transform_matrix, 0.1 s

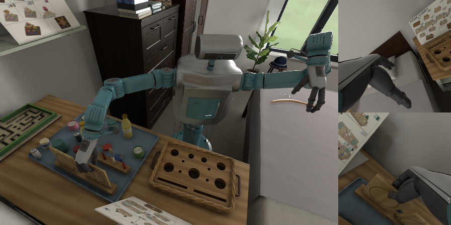R 634 -519 154, 1 0 -100, 93 -38 1, 3, tips 14 37 124, 21 55 126, 5 56 125. L 432 320 394, 0 0 -100, -100 0 0, 96, tips 15 12 123, 21 -106 124, 4 -106 125. Base. Camera 986 -222 778, -75 1 -66, -3 100 4
right matrix: 0.379 0.925 0.006 0.634 0.925 -0.379 -0.005 -0.519 -0.002 0.007 -1.000 0.154; gripper: 0.003; thumb: 0.014 0.037 0.124; index: 0.021 0.055 0.126; middle: 0.005 0.056 0.125
left matrix: 0.001 -1.000 -0.003 0.432 -1.000 -0.001 0.000 0.320 0.000 0.003 -1.000 0.394; gripper: 0.096; thumb: 0.015 0.012 0.123; index: 0.021 -0.106 0.124; middle: 0.004 -0.106 0.125
base: 0.000 0.000 0.000

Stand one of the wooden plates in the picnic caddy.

right matrix: 0.378 0.926 0.004 0.636 0.926 -0.378 -0.005 -0.508 -0.003 0.005 -1.000 0.183; gripper: 0.000; thumb: 0.021 0.075 0.102; index: 0.019 0.030 0.112; middle: 0.005 0.043 0.118
left matrix: 0.001 -1.000 -0.003 0.431 -1.000 -0.001 0.000 0.321 0.000 0.003 -1.000 0.394
